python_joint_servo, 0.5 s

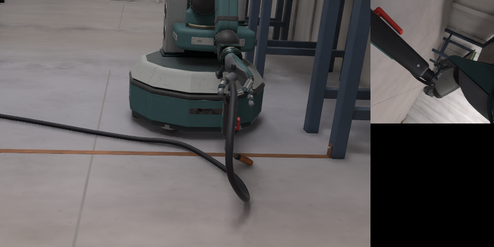R joints 1 42 116 -45 -81, 689 -37 306, 69 -60 -40, 61 78 -11, 41, tips 14 28 124, 23 118 119, 8 51 123. Torso joints 21. Base. Camera 1890 -353 652, -93 16 -33, 14 99 6
arm.servo_j([0.010, 0.732, 2.026, -0.791, -1.406])
arm.gripper.move(0.041)
arm.move_thumb(0.014, 0.028, 0.124)
arm.move_index(0.023, 0.118, 0.119)
arm.move_middle(0.008, 0.051, 0.123)
torso.move(0.021)
base.move(0.000, 0.000, 0.000)

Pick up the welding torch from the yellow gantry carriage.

arm.servo_j([0.066, 0.567, 2.032, -0.586, -1.531])
arm.gripper.move(0.040)
arm.move_index(0.024, 0.121, 0.117)
arm.move_middle(0.007, 0.049, 0.121)
